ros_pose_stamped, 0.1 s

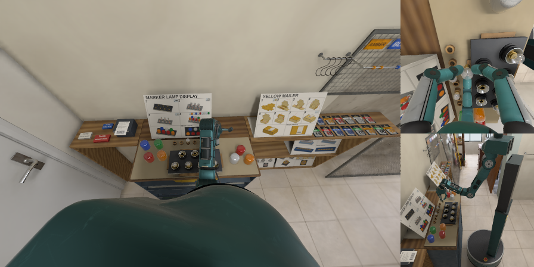R 506 149 112, 1 0 -100, -100 9 -1, 18, tips 0 -17 151, 15 9 152, -15 9 151. Base. Head 25 55. Camera 95 31 801, 51 25 -82, 43 -90 0
pose: {position: {x: 0.5060, y: 0.1486, z: 0.1122}, orientation: {x: -0.675, y: 0.738, z: -0.003, w: 0.004}}
gripper: {position: 0.0183}
thumb: {thumb_x: 0.0000, thumb_y: -0.0175, thumb_z: 0.1511}
index: {index_x: 0.0152, index_y: 0.0088, index_z: 0.1517}
middle: {middle_x: -0.0150, middle_y: 0.0086, middle_z: 0.1514}
base: {forward: 0.0000, left: 0.0000, turn_left: 0.000}
head: {pan: 0.445, tilt: 0.965}

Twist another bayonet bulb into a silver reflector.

pose: {position: {x: 0.4755, y: 0.1496, z: 0.1091}, orientation: {x: -0.731, y: 0.683, z: -0.002, w: 0.000}}
gripper: {position: 0.0034}
thumb: {thumb_x: 0.0000, thumb_y: 0.0003, thumb_z: 0.1413}
index: {index_x: -0.0085, index_y: -0.0045, index_z: 0.1360}
middle: {middle_x: 0.0083, middle_y: -0.0044, middle_z: 0.1362}
head: {pan: 0.443, tilt: 0.965}
